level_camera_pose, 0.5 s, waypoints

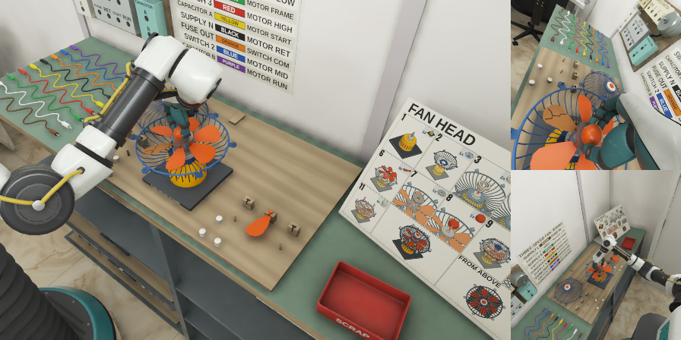R -157 568 658, 0 100 0, -48 0 87, 27, tips 15 26 124, 24 68 125, 6 68 125, -10 41 57, -21 40 52. Base. Camera 731, 1 72 69, 100 -1 0
R461642415500600500452500587027t500500500i500500500m500500500r500500500l500500500 B500500500

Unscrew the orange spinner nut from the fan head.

R461642415500600500454500589037t500495500i500505500m500505500r500500501l500500501
